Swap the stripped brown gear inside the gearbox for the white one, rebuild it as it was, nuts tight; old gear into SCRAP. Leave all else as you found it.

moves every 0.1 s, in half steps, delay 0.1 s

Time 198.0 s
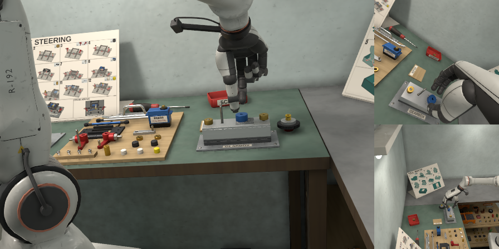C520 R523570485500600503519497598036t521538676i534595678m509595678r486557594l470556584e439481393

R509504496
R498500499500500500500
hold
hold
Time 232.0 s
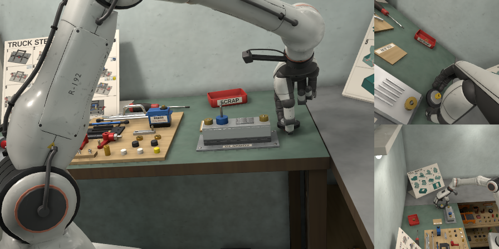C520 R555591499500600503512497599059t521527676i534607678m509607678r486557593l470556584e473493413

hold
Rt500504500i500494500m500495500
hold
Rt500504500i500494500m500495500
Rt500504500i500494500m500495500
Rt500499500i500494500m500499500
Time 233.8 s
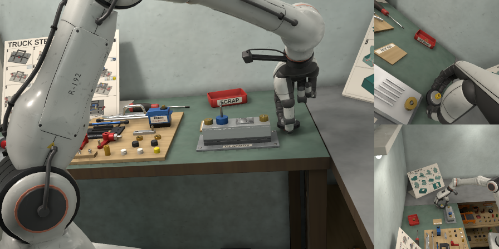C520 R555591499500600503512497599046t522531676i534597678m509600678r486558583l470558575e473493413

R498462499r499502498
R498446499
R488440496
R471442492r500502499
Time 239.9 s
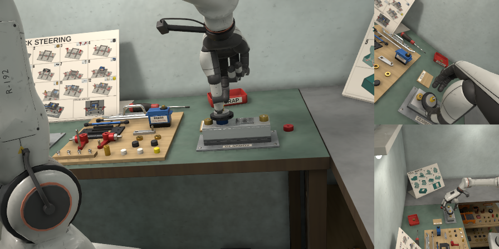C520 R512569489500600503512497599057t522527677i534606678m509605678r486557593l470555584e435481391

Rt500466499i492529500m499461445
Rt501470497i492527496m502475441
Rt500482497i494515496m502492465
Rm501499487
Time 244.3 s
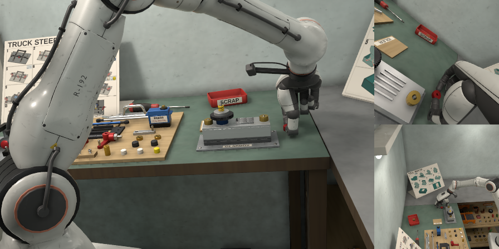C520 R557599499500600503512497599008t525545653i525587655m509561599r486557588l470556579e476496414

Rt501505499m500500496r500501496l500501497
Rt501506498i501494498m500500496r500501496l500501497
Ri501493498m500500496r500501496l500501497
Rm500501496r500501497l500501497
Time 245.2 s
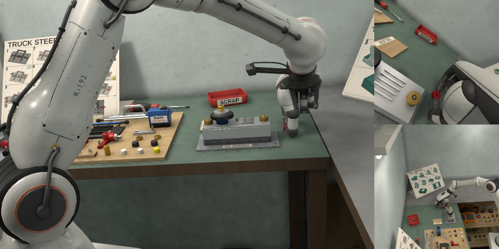C520 R557599499500600503512497599008t525545654i526587656m509563589r486560580l469559572e476496414

R499474497
R498456499
R496446500
R482442495
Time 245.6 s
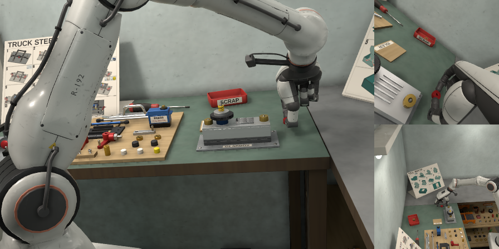C520 R557592499500600503512497599008t525545654i526587656m509563589r486560580l469559572e474494413

R463442490
R436446485
R412450480
R398452475
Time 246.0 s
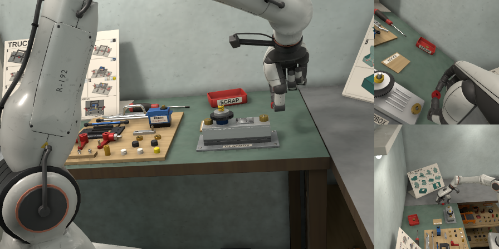C520 R546580496501600503513497599008t525545654i526587656m509563589r486560580l469559572e465489409

R394450475
R398452475
R405456479
R421468482
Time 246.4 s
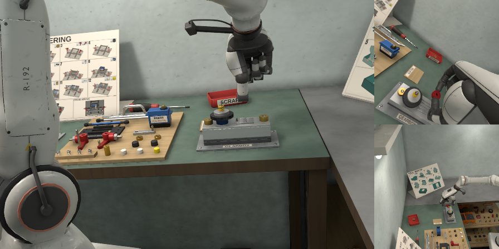C520 R524570491502600503513496599008t525545654i526587656m509563589r486560580l469559572e446482398

R442482486
R466502492
R484516496
R496514498
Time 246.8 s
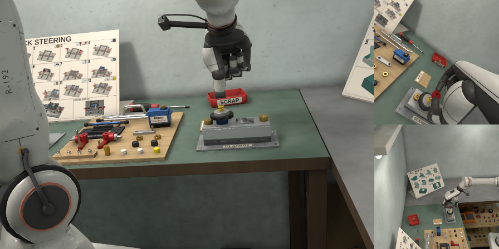C520 R514568489501600503513497599008t525545654i526587656m509563589r486560580l469559572e435481391

hold
hold
R501504498
R503510499
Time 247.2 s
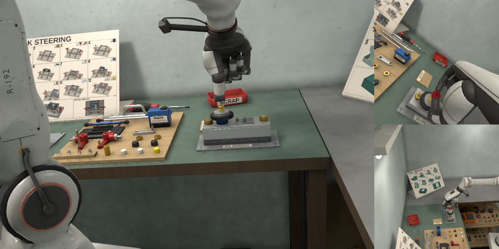C520 R513569489500600503512497599008t525545654i526587656m509563589r486560580l469559572e436481391

R503512499
R500508500
R498504499
hold
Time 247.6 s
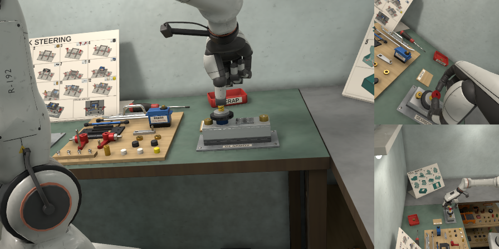C520 R514572489500600503512497599008t525545654i526587656m509563589r486560580l469559572e437481392

hold
hold
R500502500
R500506500
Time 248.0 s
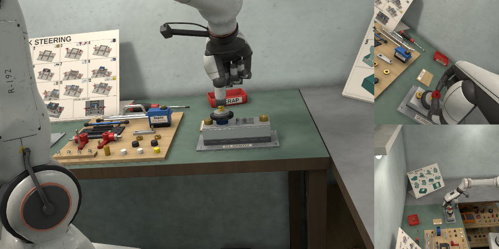C520 R514572489500600503512497599008t525545654i526587656m509563589r486560580l469559572e437481392

R498506499
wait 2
Rt500505499i500495498r500501500
Rt500502499i500498499
Rt500499500i500501500r500499500
Rt500499500r500499500
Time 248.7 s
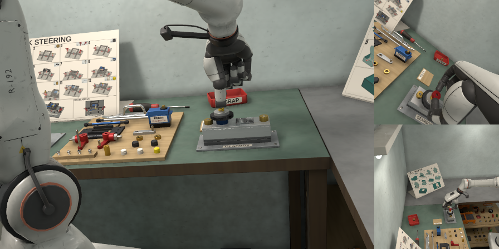C520 R514573489500600503512497599010t525544654i525587656m509563589r486560580l469559572e437481392

Rt500498500i500502500
Rt500498500i500502500
Rt500496500i500505500m500499502r500500502l500499502
Ri499504500m500499508r500499502l501496504
Rt500498500i499503500m500499508r500498508l500499506
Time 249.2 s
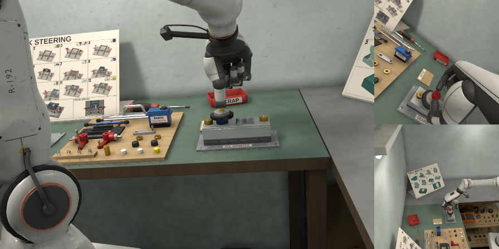C520 R514573489500600503512497599016t525540654i525592656m509563591r486559581l469558573e437481392

Rm500500509l501499504
R501496498m500500508l501499507
R501478498m500500506r500500503
R500460500r500500503l501499505
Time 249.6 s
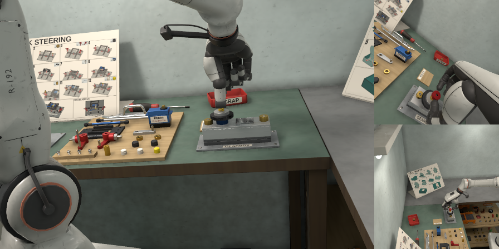C520 R514572489500600502512498599017t524539654i524594656m509562603r486558588l469556581e437481392

R498452499r500500503
R498458499m500500501r500500503
R501474498r500500503
hold
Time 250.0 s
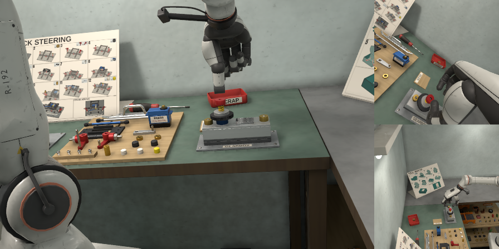C520 R514563489501600503512497599017t524539654i524594656m509562605r486557592l470555584e435481390

hold
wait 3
Rt500500502i500502503m500500501
Rt500491512i499513514m499501513
Rt499472521i502532521m498520549
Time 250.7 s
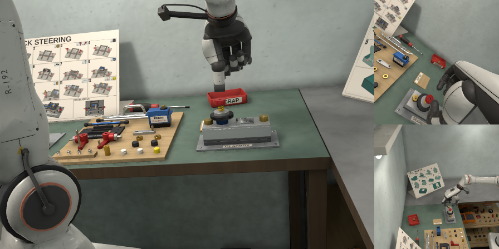C520 R514563488500600503512497599018t524539655i524595657m509562605r486557594l470555584e435481390

Rt499460518i507544515m499552565
Rt499459507i505532505m499581550
Rt498475500i507514500m502556521
Rt498488498i505507499m502532502
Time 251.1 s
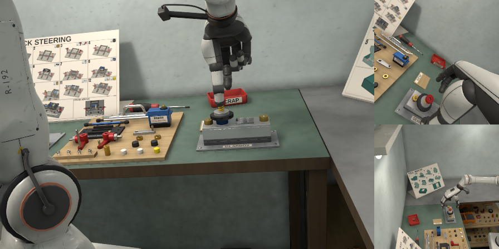C520 R514563489500600503512497599111t523496677i529642678m507616676r486557594l470555584e435481390

Rm502512499
hold
hold
R498502499t500505502i500492501m500494500
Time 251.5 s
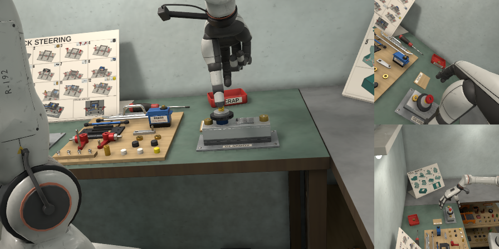C520 R514563489500600503512497599136t521484675i534648677m509648678r486557594l470555584e435481390

R496506498t500511502i500487501m500488500
R496508500t500515501i500487500m500489500
R496508500t500511500i500489500m500489500
R496508498i500489500m500488500
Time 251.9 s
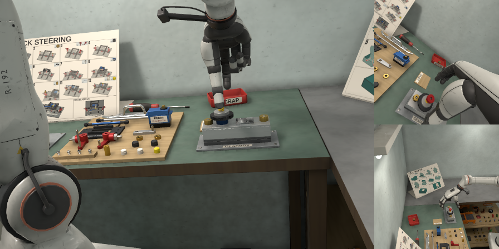C520 R513564489500600503512497599121t521494677i534635678m509638678r486557594l470555584e435481390

R496508498i500488500m500488500
R498508499t500502498i500489500m500488500
R498508499t500509500i500489500m500488500
R498504499t500512500i500488500m500488500
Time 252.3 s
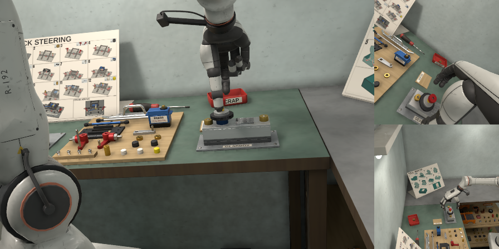C520 R513566488500600503512497599098t522501677i534620678m509622678r486557594l470555584e435481390

Rt500512500i500488500m500488500
Rt500511500i500488500m500488500
Rt500511500i500494500m500495500
Rt500511500i500496500m500494500
